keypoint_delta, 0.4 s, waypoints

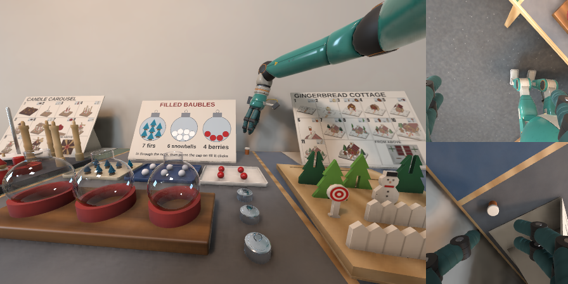R 161 55 614, -23 97 10, -53 -3 -85, 40, tips 0 -29 145, 12 28 147, -12 28 147. L -416 -129 -57, 0 100 0, 83 0 56, 126, tips 0 75 145, 12 -74 147, -12 -74 147. Base. Head -34 10. Camera 168, 0 18 98, 100 0 0

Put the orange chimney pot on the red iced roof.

R494559506511499505494500518t500500500i500500500m500500500 L500500500 B500500500 E499501
